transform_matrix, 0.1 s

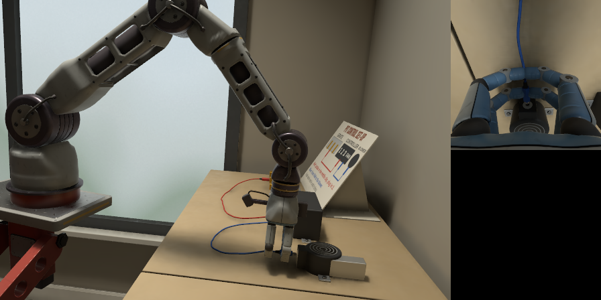R 328 -584 16, -1 3 -100, 99 17 0, 0, tips 18 -6 129, 18 3 129, -18 10 128, -18 -10 128. Base. Camera -463 -705 403, 93 30 -19, 32 -95 6
matrix: -0.165 0.986 -0.010 0.328 0.986 0.166 0.031 -0.584 0.032 -0.005 -0.999 0.016; gripper: 0.000; thumb: 0.018 -0.006 0.129; index: 0.018 0.003 0.129; middle: -0.018 0.010 0.128; ring: -0.018 -0.010 0.128
base: 0.000 0.000 0.000

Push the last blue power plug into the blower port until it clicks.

matrix: -0.165 0.986 -0.010 0.330 0.986 0.166 0.030 -0.591 0.031 -0.005 -0.999 0.016; thumb: 0.018 0.015 0.111; index: 0.018 -0.027 0.100; middle: -0.018 -0.020 0.104; ring: -0.018 0.020 0.104
